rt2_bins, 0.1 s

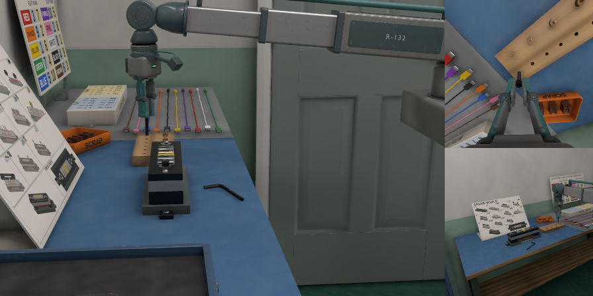R 809 -66 936, 0 0 -100, 57 82 0, 11. Base. Camera 743 1370 1217, -8 -96 -25, -100 8 0

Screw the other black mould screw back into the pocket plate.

0 128 128 132 128 128 128 255 128 128 128
